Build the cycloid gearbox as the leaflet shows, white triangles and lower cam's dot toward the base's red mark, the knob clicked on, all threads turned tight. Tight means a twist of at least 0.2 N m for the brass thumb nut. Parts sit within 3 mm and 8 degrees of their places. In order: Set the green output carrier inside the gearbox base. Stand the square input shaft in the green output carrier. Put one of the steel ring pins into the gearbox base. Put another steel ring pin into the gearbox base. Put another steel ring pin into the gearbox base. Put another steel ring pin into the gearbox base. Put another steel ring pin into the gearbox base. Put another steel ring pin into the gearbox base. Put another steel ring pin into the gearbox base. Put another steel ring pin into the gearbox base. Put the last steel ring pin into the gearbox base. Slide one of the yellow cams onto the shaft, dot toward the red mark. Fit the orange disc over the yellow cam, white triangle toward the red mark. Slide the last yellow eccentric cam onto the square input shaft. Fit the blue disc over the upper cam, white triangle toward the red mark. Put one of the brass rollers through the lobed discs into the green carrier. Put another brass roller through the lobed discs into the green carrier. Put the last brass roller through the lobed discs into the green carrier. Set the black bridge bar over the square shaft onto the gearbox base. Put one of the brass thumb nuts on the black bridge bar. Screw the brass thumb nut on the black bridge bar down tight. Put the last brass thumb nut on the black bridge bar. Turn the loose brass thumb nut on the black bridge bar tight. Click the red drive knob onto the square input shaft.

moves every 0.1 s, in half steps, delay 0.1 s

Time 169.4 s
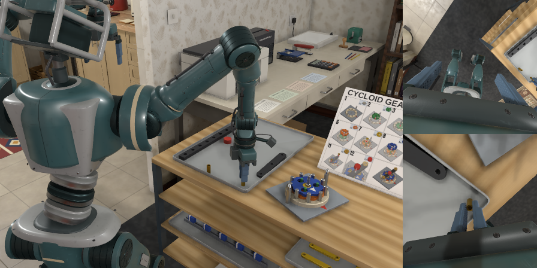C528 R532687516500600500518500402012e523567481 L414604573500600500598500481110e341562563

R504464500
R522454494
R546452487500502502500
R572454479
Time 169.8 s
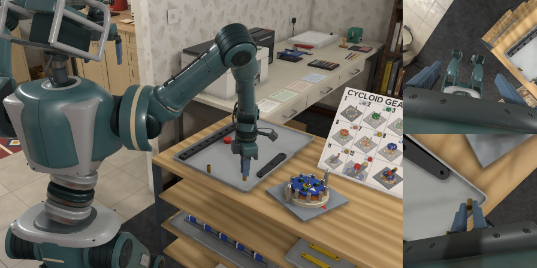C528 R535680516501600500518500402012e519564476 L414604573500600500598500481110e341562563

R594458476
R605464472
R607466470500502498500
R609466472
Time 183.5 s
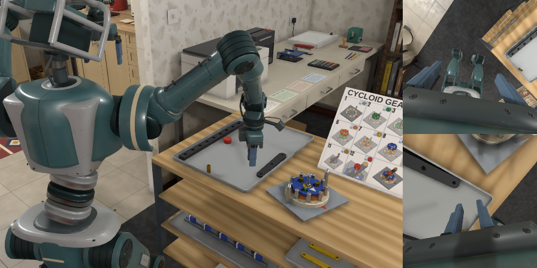C528 R533674524501600500509500400028e520565475 L414604573499600500598501481110e341562563

R387504544500478502500e513510534
R395508540500480500500e517514546
R417514533502484500500e513510552
R446520521502490502500e511510548
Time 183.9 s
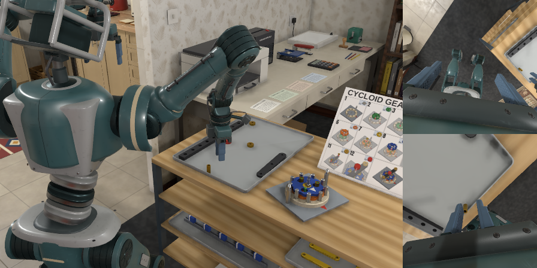C528 R511675532501600500524499403028e522566482 L414604573499600500598501481110e341562563

R474520512
R490510504500498502500
R498502502
hold
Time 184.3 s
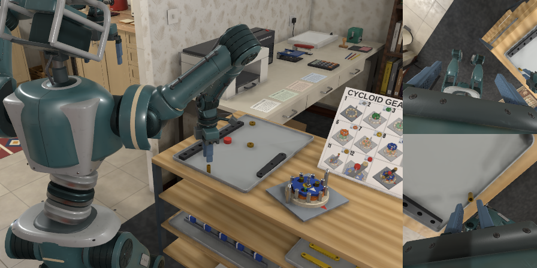C528 R503678535500600500529500404028e524567490 L414604573500600500598501481110e341562563

hold
R504514498
R506530496
R504534498
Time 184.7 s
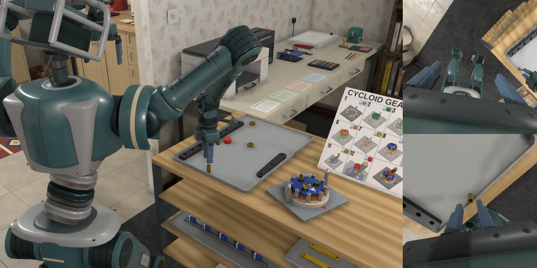C528 R504680535500600500529500404028e524568490 L414604573500600500598500481110e341562563

R502530500
R502522500
R500514498500500500472
R500506500
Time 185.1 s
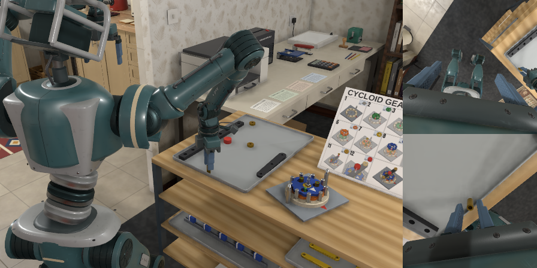C528 R504686535500600500529500404028e527572495 L414604573500600500598500481110e341562563

R500502500
hold
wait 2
R500498500
R500482500
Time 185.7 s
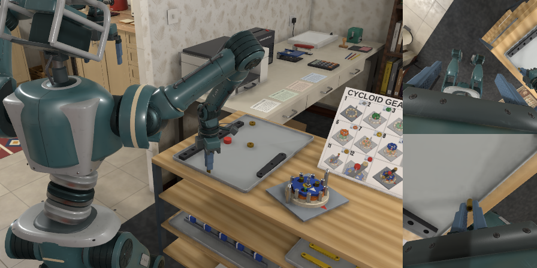C528 R504687535500600500529500404013e527572495 L414604573500600500598500481110e341562563

R504464498
R524456486
R550458475
R579464459
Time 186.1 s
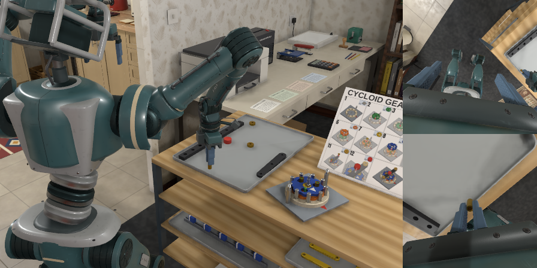C528 R506680533500600500529500404013e524568488 L414604573500600500598500481110e341562563

R597470448500502498500
R605474442
R609476440
R609478440498500500500
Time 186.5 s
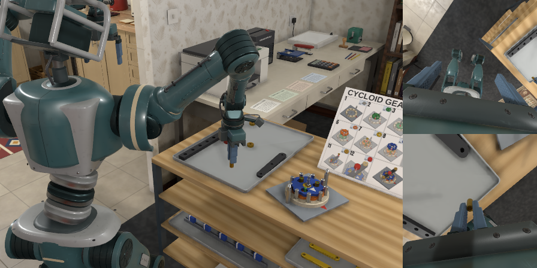C528 R526673523500600501527501404013e520566469 L414604573500600500598500481110e341562563

R609478442
R609478442498502498500
R611478442
R609478442
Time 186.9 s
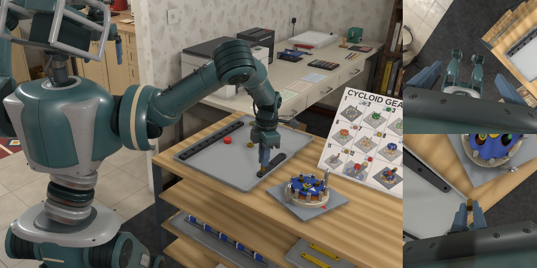C528 R553667508500600501526501404013e518570457 L414604573500600500598500481110e341562563

R603478444
R589480452
R569488463498502500500
R540502479
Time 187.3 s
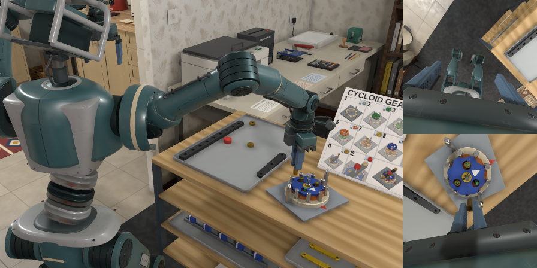C528 R574663497500600501526501403013e522576456 L414604573500600500598500481110e341562563

R518516492
R506522498
R502520500
R500510500
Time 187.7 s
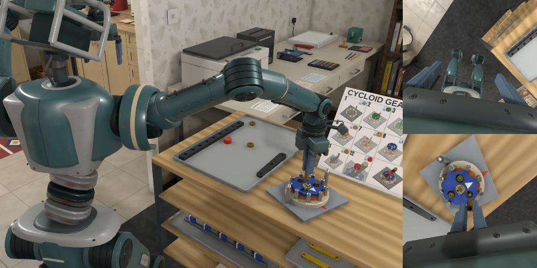C528 R578666495500600500525500403013e524578457 L414604573500600500598500481110e341562563

hold
hold
R500500500
R500502500
R500514500
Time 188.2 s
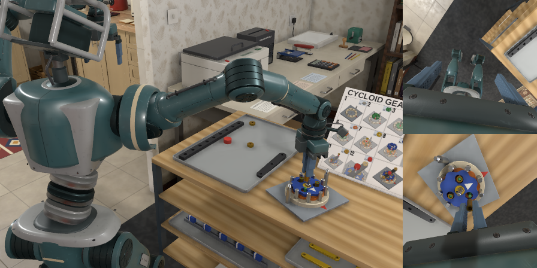C528 R578667495500600500525500403013e524578457 L414604573500600500598500481110e341562563

R500524500
R502530500
R502528500
R500522500
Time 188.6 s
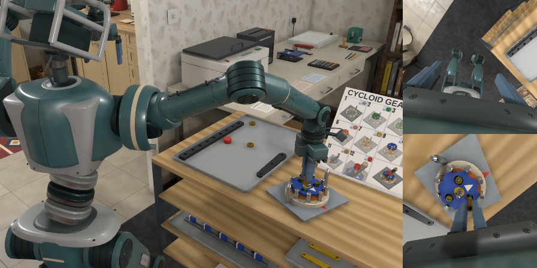C528 R578672495500600500525500403013e526581458 L414604573500600500598500481110e341562563

R498516500
R500510500
R500504500
hold
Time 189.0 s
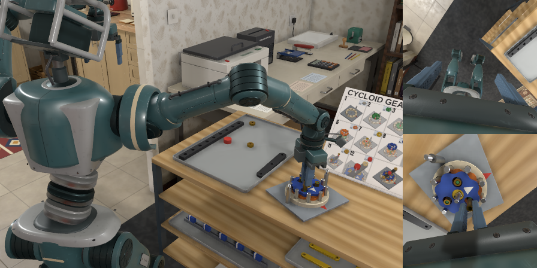C528 R578675495500600500525500403013e526582458 L414604573500600500598500481110e341562563

hold
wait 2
R500512500
R500524500
R500528500
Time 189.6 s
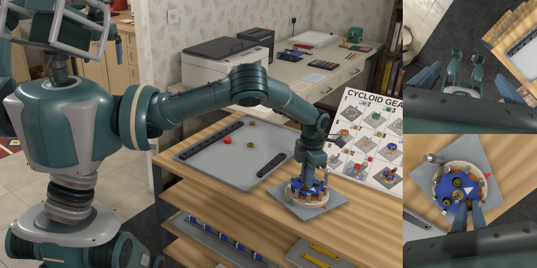C528 R578677495500600500525500403013e527583458 L414604573500600500598500481110e341562563

R500526500
R500514500
hold
R500502500
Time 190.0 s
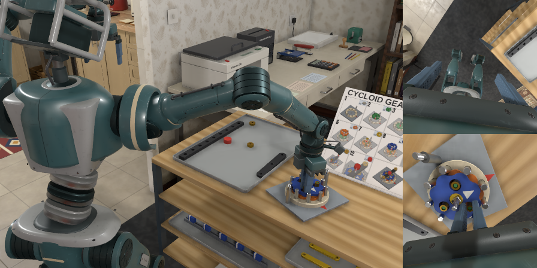C528 R578681495500600500525500403013e528584459 L414604573500600500598500481110e341562563

hold
R500502500500500500510
R500502500500500500508
hold
hold
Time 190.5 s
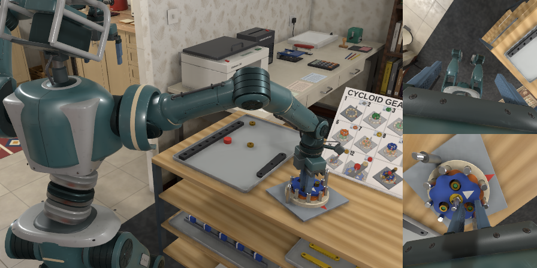C528 R578682495500600500525500403021e528584459 L414604573500600500598500481110e341562563

R500496500
R500476500e492494490
R498452504500498500521
R496430514500494500500
R491420530500490500500
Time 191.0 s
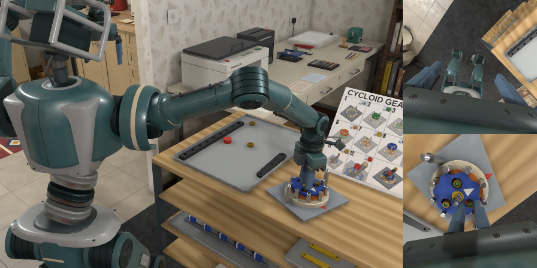C528 R578674495500600500527500404026e525581457 L414604573500600500598500481110e341562563

R483442558500480500500
R475476584500470500500
R468512603500462502500
R466536613500460502500
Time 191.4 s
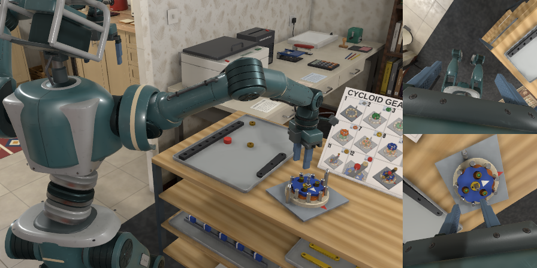C528 R574664510501600500544500410042e527580462 L414604573500600500598500481110e341562563

R464546617500458500500
R464546615502460500500
R466548605502462500500
R472550590502468500500
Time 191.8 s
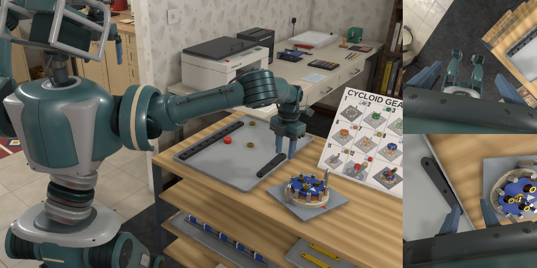C528 R567673533500600500567500426042e535591471 L414604573500600500598501481110e341562563

R481546562502478500500
R491536532502488500500
R496520514
hold
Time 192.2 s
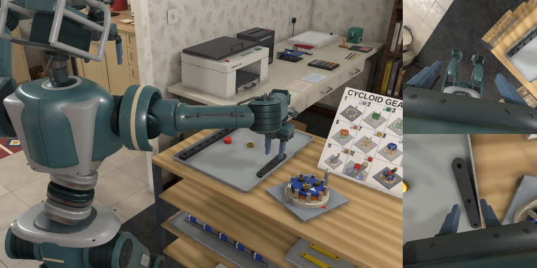C528 R562683547500600500579500439042e540613477 L414604573500600500598500481110e341562563

R500500502
hold
R502500504
R510500516
